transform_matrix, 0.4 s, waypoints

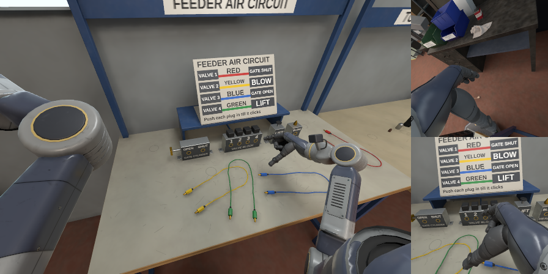R 500 -375 165, 35 62 -70, 93 -31 20, 72, tips 15 -12 123, 15 106 124, 6 44 74, -10 40 67, -22 39 60. L 488 448 333, 6 -1 -100, 58 -81 5, 96, tips 15 12 123, 21 -106 124, 4 -106 125, -13 -107 122, -28 -104 102. Base. Camera 117 -23 602, 75 -20 -63, -25 -97 0
right matrix: 0.092 0.930 0.355 0.500 0.720 -0.308 0.621 -0.375 0.687 0.198 -0.699 0.165; gripper: 0.072; thumb: 0.015 -0.012 0.123; index: 0.015 0.106 0.124; middle: 0.006 0.044 0.074; ring: -0.010 0.040 0.067; little: -0.022 0.039 0.060
left matrix: 0.811 0.581 0.065 0.488 0.583 -0.813 -0.010 0.448 0.047 0.046 -0.998 0.333; gripper: 0.096; thumb: 0.015 0.012 0.123; index: 0.021 -0.106 0.124; middle: 0.004 -0.106 0.125; ring: -0.013 -0.107 0.122; little: -0.028 -0.104 0.102
base: 0.000 0.000 0.000

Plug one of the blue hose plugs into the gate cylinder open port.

right matrix: 0.209 0.977 0.050 0.415 0.858 -0.207 0.471 -0.416 0.470 -0.055 -0.881 0.083; index: 0.016 0.106 0.124; middle: 0.006 0.043 0.074; little: -0.021 0.039 0.060
left matrix: 0.811 0.581 0.066 0.488 0.583 -0.812 -0.010 0.448 0.047 0.047 -0.998 0.334
